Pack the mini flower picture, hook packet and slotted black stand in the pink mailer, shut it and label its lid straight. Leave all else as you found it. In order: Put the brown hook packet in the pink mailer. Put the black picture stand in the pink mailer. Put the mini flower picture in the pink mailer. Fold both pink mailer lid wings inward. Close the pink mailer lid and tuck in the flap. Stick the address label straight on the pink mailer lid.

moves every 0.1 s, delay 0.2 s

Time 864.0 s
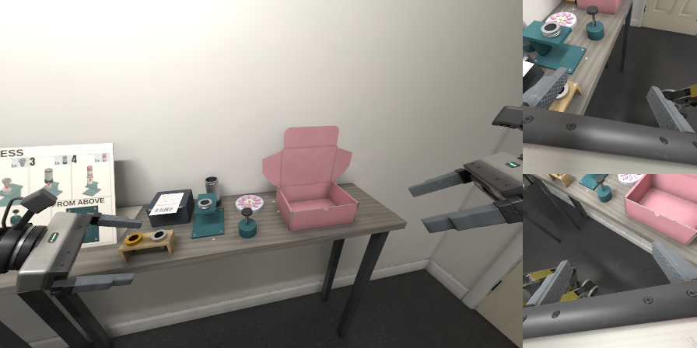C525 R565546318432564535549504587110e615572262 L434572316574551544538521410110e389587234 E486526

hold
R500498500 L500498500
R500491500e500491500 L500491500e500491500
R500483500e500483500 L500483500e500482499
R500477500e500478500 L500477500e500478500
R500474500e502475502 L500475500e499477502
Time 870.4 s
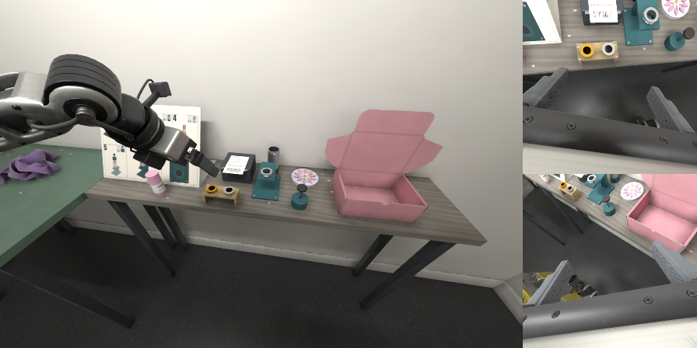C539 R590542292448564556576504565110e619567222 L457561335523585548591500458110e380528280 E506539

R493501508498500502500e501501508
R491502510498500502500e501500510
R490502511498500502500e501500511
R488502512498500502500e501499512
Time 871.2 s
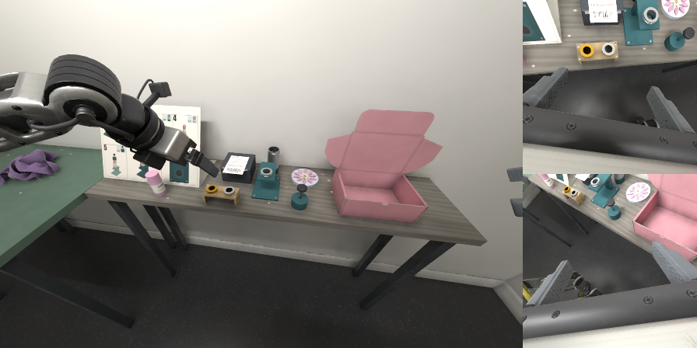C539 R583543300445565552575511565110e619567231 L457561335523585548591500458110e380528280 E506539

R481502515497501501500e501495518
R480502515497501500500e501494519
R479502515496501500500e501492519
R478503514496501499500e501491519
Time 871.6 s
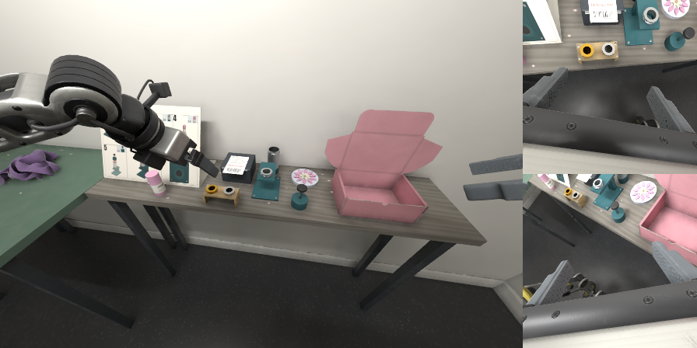C539 R574544307445567549576516563110e620564240 L457561335523585548591500458110e380528280 E506539

R479504514497502498500e501490518
R480504513497502498500e501489516
R480504511497503498500e500487516
R481505511497503497500e501486515
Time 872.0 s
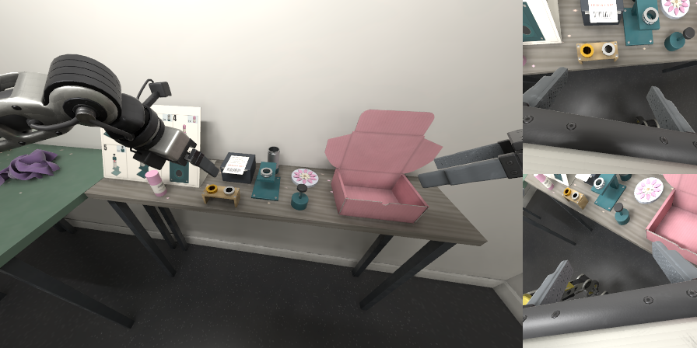C539 R565546313447571546577518561110e620560247 L457561335523585548591500458110e380528280 E506539

R483506510497503497500e501485513
R485507509497504497500e501485511
R487507508498505496500e501482510
R489507508498505496500e500483511
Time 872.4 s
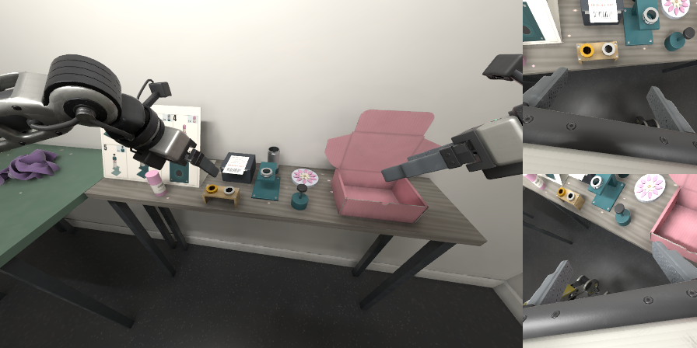C539 R556549318453576545581517556110e620552255 L457561335523585548591500458110e380528280 E506539

R491508507498505496500e500483509
R493509507499505496500e500484507
R495508506499506496500e501483505
R497508505499506496500e501484504
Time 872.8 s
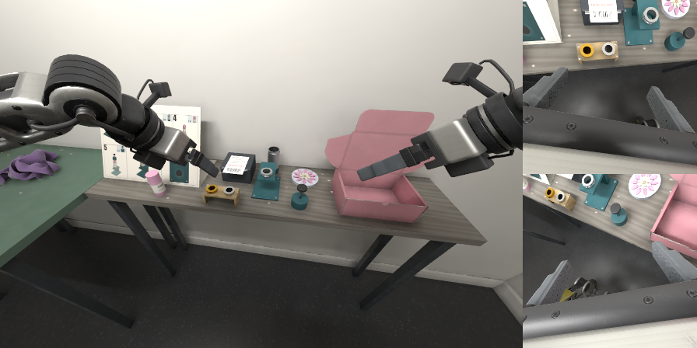C539 R552552321461580545586514550110e620547258 L457561335523585548591500458110e380528280 E506539

R500508505500506496500e501482501
R501508505500506496500e501484501
R502507504500505496500e500486502
R503507503499505497500e501487501
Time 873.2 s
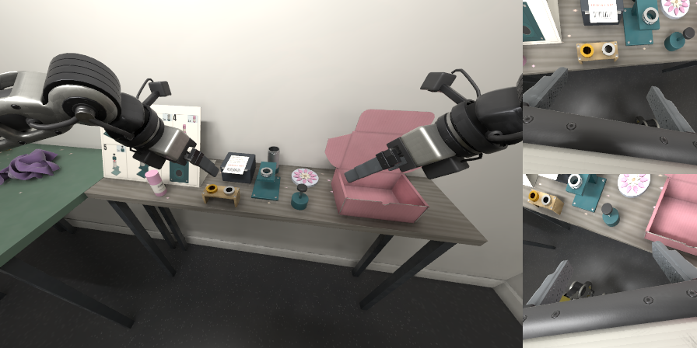C539 R550556324470583548591508541110e621539260 L457561335523585548591500458110e380528280 E506539

R504506503500505497500e500489500
R505505503500505497500e500490499 Le500498500
R504505502500504498500e500491499
R504504502500504499500e500491498
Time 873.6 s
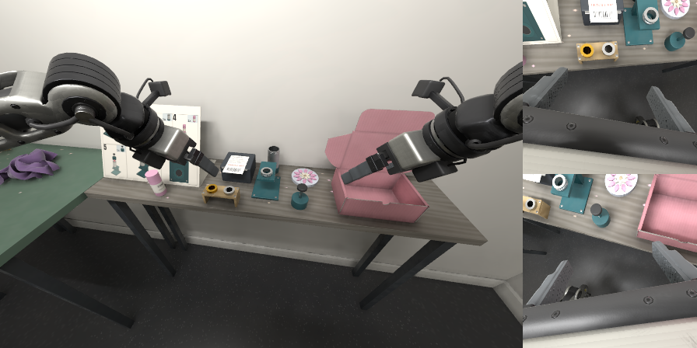C539 R552559326480584550594503533110e621533261 L457561335523585548591500458110e380528280 E506539

R504503502500504499500e500493499
R504502501500503498500e500495500
R502502501e500496500
R501502501501501499500
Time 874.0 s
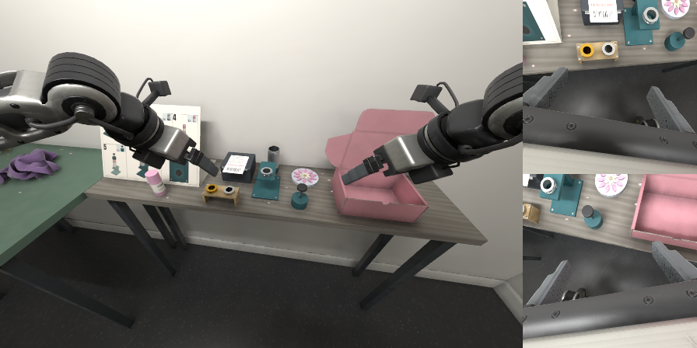C539 R553560326484585551596501528110e621529260 L457561335523585548591500458110e380528280 E506539

hold
hold
hold
B500500496
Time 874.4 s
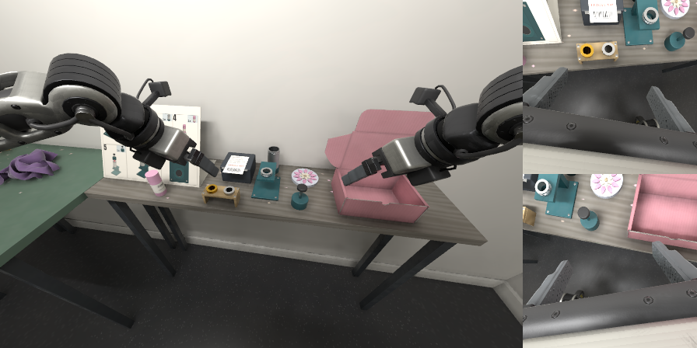C539 R554561327487585552597499526110e621529260 L457561335523585548591500458110e380528280 E506539

B500500489
B500500480
R501500499 B500500471
L501500500 B500500463
B500500455
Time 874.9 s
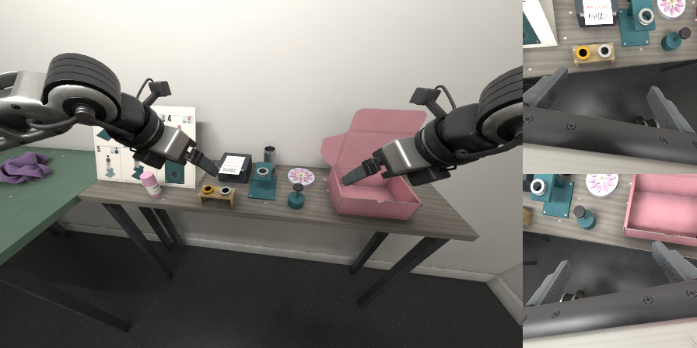C539 R554561327487585552597499526110e621529260 L457561335523585548591500458110e380528280 E506539

R501500500 B500500448
B500500442
L501500501 B500500436
B500500431
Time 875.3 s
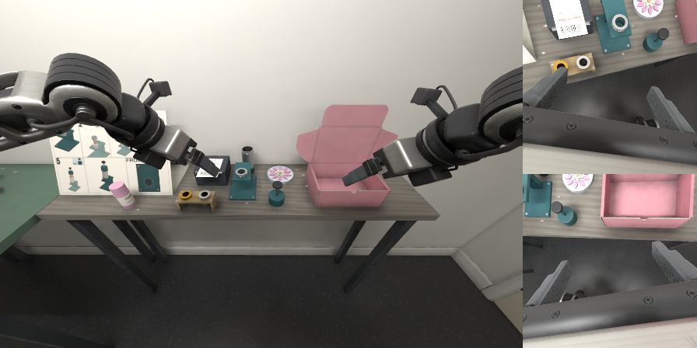C539 R554561326487585552597499526110e621529260 L457561335523585548591500458110e380528281 E506539

B500500427
B500500424
B500500421
B500500420
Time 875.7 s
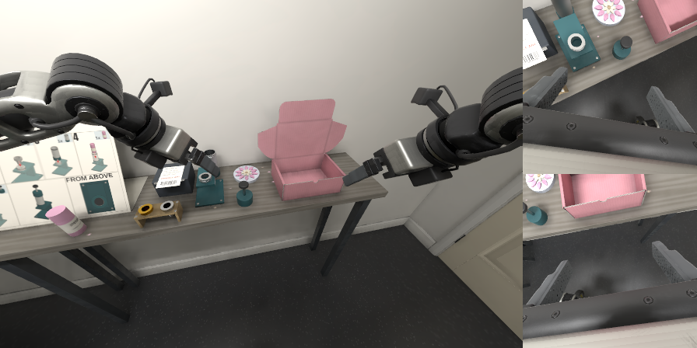C539 R554561326487585552597500526110e621529259 L458561335523585548591500458110e380528281 E506539

B500500419
B500500420
B500500422
B500500424
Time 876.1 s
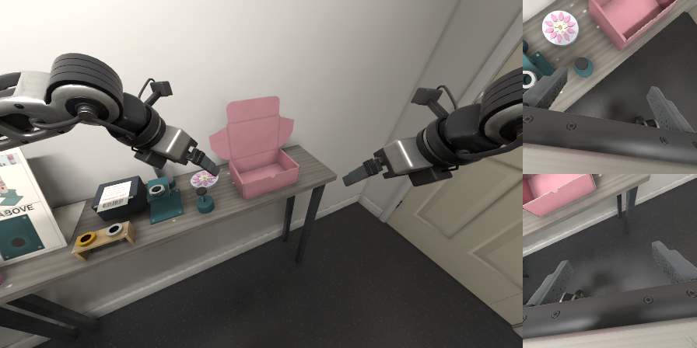C539 R554561326486585552597500526110e622529256 L458561335523585548591500458110e382528284 E506539

B500500427
B500500431
B500500436
B500500442
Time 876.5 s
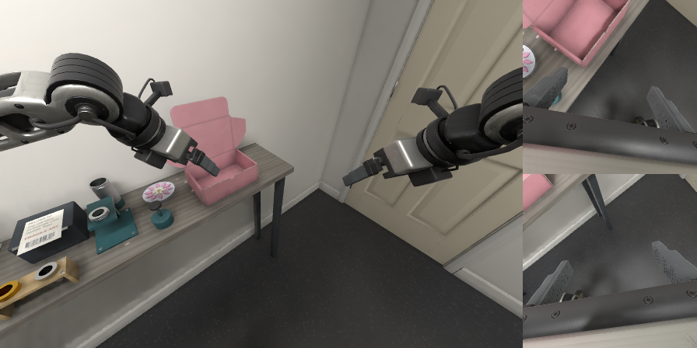C539 R554561326486585552597500526110e622529256 L458561335523585548591500458110e382528284 E506539

B500500449
B500500456
L499500499 B500500463
B500500472
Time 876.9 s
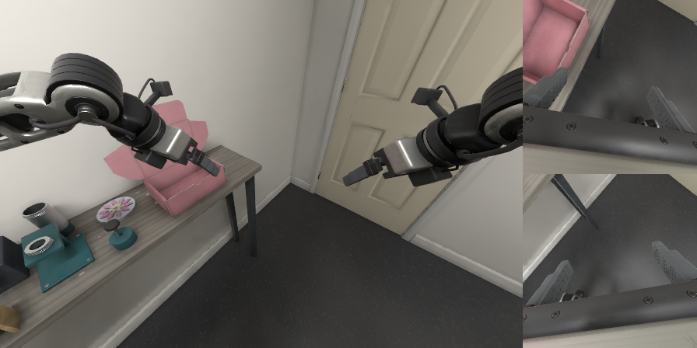C539 R554561326486585552597500526110e621529260 L458561335523585548591500458110e380528281 E506539

R499500500 B500500480
L499500500 B500500489
R499500501 B502500496
B511500500
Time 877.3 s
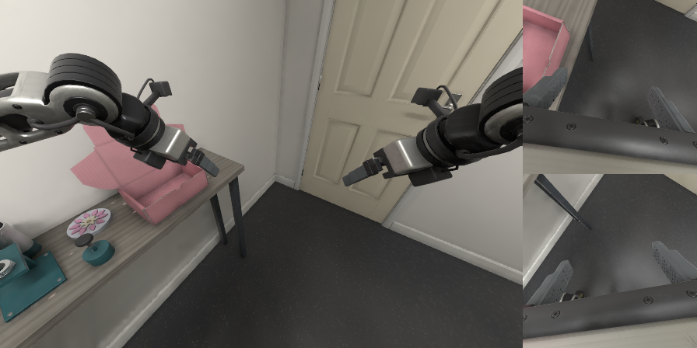C539 R554561327486585552597500526110e621529260 L457561335523585548591500458110e380528281 E506539

B524500501
B537500500
B548500500
B556500500
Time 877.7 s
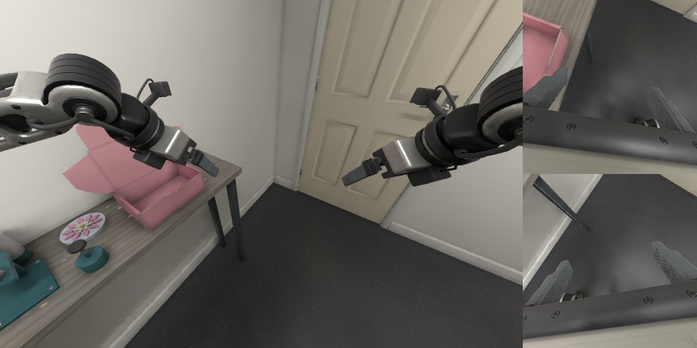C539 R554561327487584552597499526110e621529263 L457561335523585548591500458110e380528283 E506539

B560500500
B560500500
B556500500
B550500500
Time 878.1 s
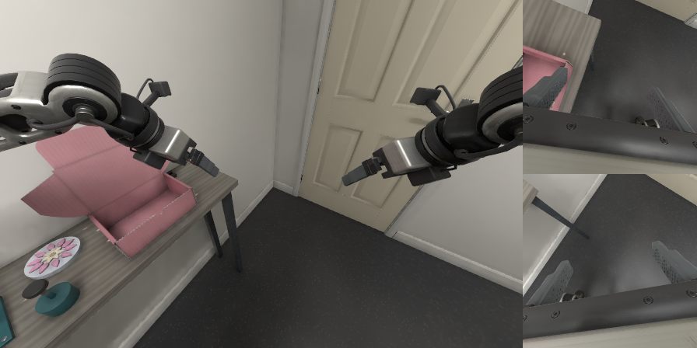C539 R554561327487585552597499526110e621529260 L457561335523585548591500458110e380528280 E506539

B541500500
B529500500
B515500500
R500499497500500500500 B503500502
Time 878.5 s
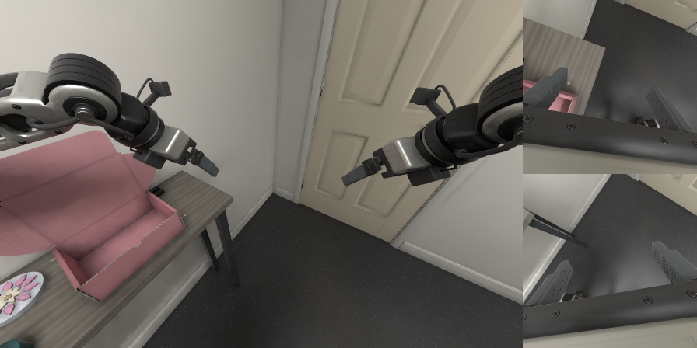C539 R554561327487585551597500526110e621529261 L457561335523585548591500458110e380528281 E506539

B498500508
B499500517
B501500526
R499500502 L499501501 B501500534
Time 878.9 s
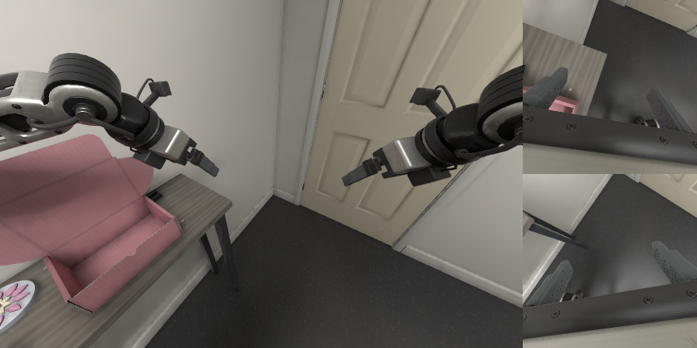C539 R554561327486585551597500526110e621529261 L457561335523585548591500458110e379528280 E506539

B500500542
L499499499 B500500550
R499500500 B501500557
L499500500 B501500563
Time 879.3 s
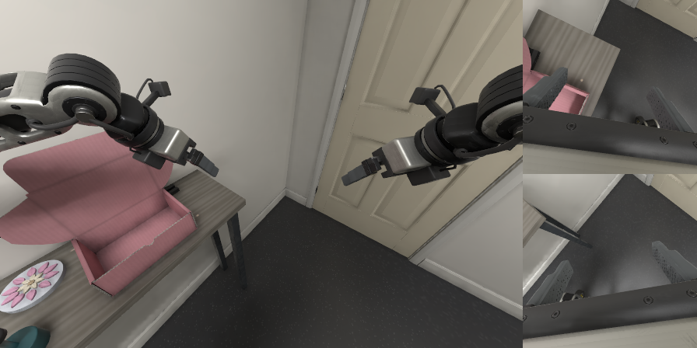C539 R554561327486585551597500526110e621529260 L457561335523585548591500458110e380528280 E506539

L499501500500499500500 B500500568
B500500572
B500500575
B500500578
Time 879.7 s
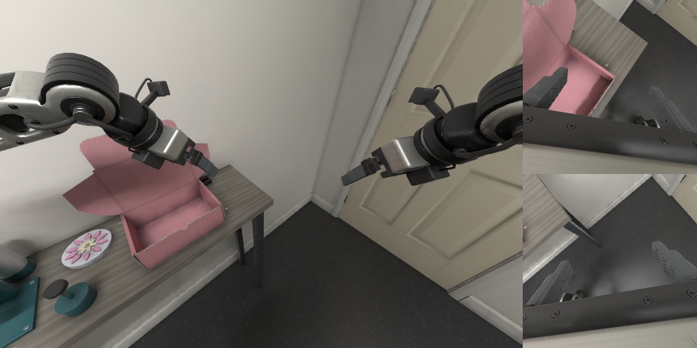C539 R554561327486585551597500526110e621529260 L457561335522585548591500458110e379528280 E506539

B500500580
B500500580
R500500500 B500500579
B500500578
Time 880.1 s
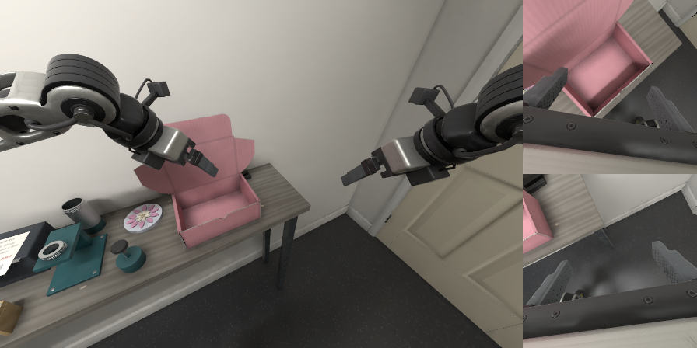C539 R554561327487585551597500526110e621529260 L457561335522585548591500458110e379528280 E506539

B500500576
B500500573
B500500568
B500500563
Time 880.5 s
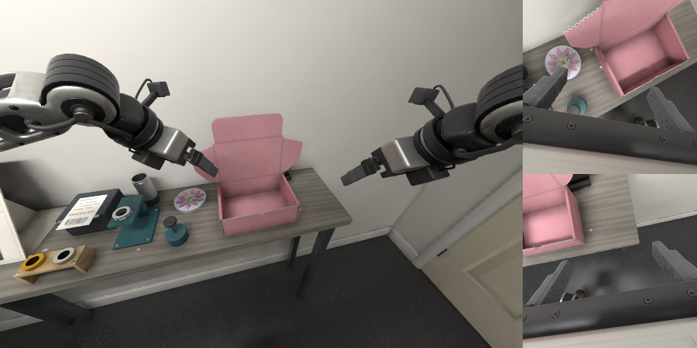C539 R554561327487585551597500526110e621529261 L457561335522585548591500458110e379528280 E506539

B500500557
B500500550
B500500542
L501499500 B500500534
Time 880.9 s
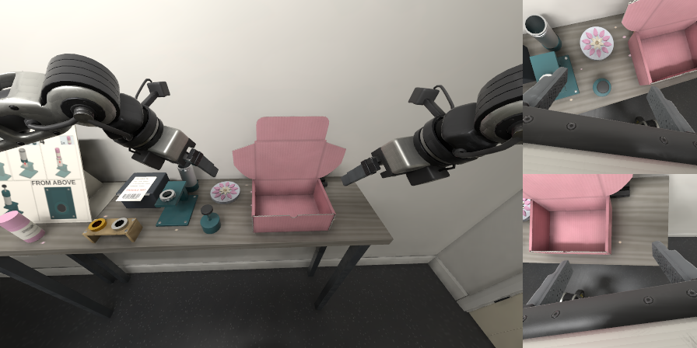C539 R554561327487585551597500526110e621529261 L457561335522585548591500458110e380528280 E506539

R501500500 B500500526
L501500501 B500500518
R501500499 B500500509
hold
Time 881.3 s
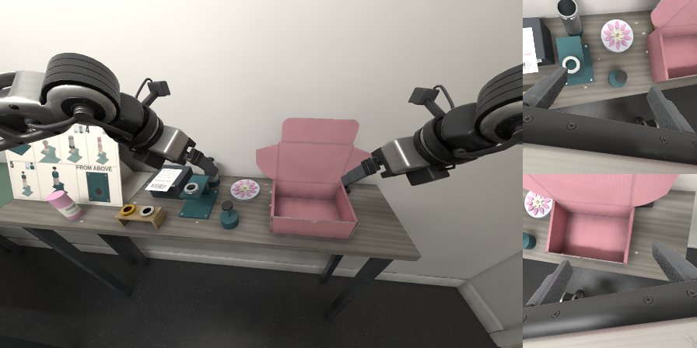C539 R554561327487585551597500526110e621529260 L457561335522585548591500458110e380528280 E506539

L501500500
hold
L500500500500501500500
hold
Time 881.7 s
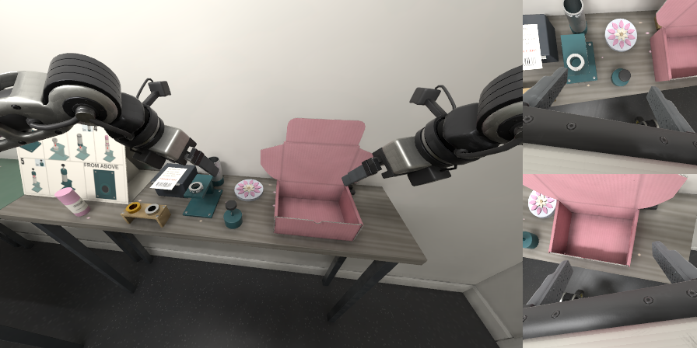C539 R554561327487585551597500526110e621529260 L457561335522585548591500458110e380528281 E506539

hold
B502500500
B511500500
B525500500
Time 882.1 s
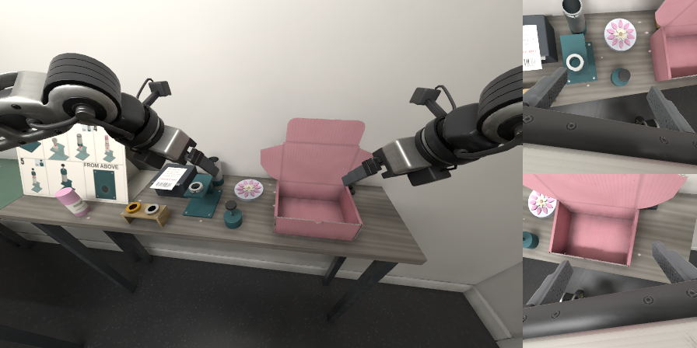C539 R554561327487585551597500526110e621529260 L457561335523585548591500458110e380528281 E506539

B535500500
B534500500
B522500500
hold
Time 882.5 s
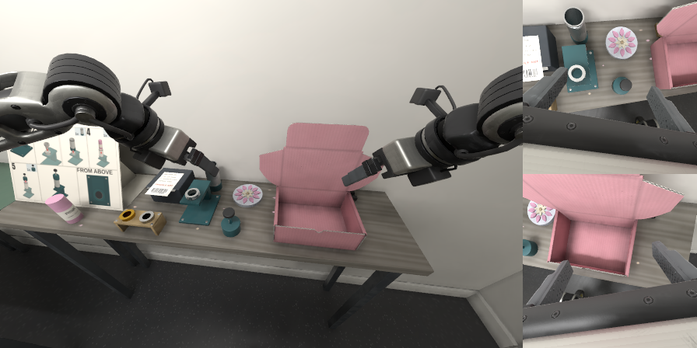C539 R554561326487585551597500526110e621529261 L457561335523585548591500458110e380528282 E506539

hold
hold
hold
hold
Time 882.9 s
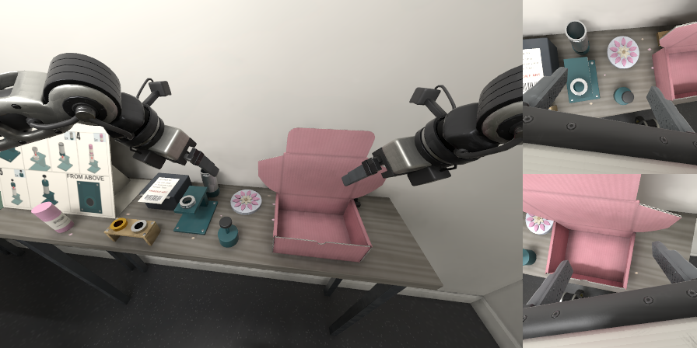C539 R554561327487585551597500526110e621529260 L457561335523585548591500458110e380528281 E506539

hold
R498503498500496500496
R496508497500492500487
R495512495499488499500
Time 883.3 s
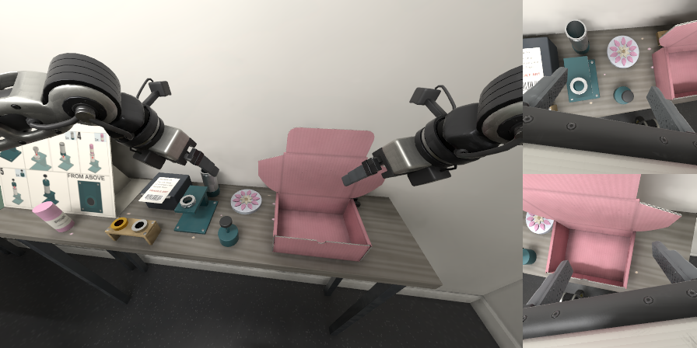C539 R554561327487585551597500526110e621529260 L457561335523585548591500458110e380528281 E506539

R493515493499484499492
R492517492499483499500
R492517492499482499491
R492517492499482499500
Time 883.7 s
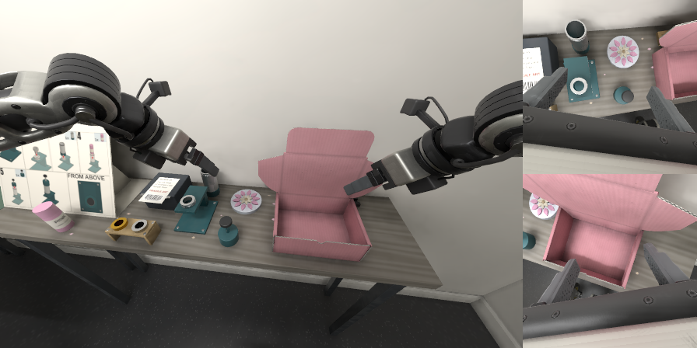C539 R552566324479585547590499543089e622531258 L457561335523585548591500458110e380528280 E506539

R492517492499482499491
R493516492499482499500
R493517491499483499492
R493517491499483499500
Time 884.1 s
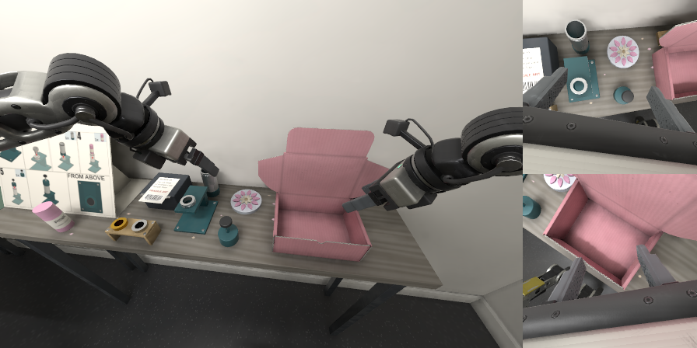C539 R548574320467587537573498568071e623534256 L457561335523585548591500458110e380528280 E506539

R492517491499482499491
R492517491499482500500
R493517492499482499492
R494517491499482499500
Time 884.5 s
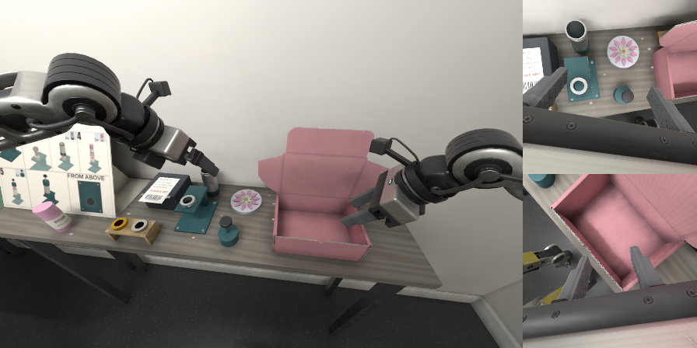C539 R545581317461588528555498584054e623536256 L457561335523585548591500458110e380528280 E506539

R494516491499482499491e497501507
R493516491499483499500e497501508
R494515493499484499497e497504508
R496512494499488499500e497506506
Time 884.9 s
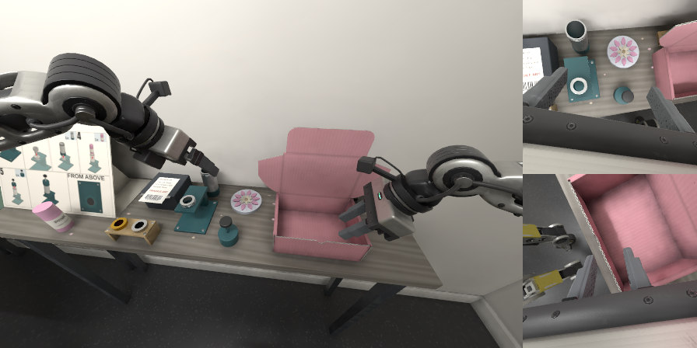C539 R542588313456588514530499595037e622538258 L457561335523585548591500458110e380528280 E506539

R497508496500492500500e498505503
R499504498500496500500e499500502
R500501499e500499501
hold
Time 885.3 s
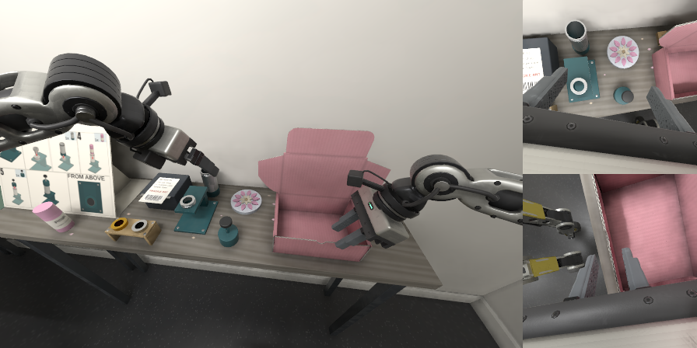C539 R540594310455589505510500599034e620540261 L457561335523585548591500458110e380529281 E506539

hold
R500510500
R500521500
R500524499
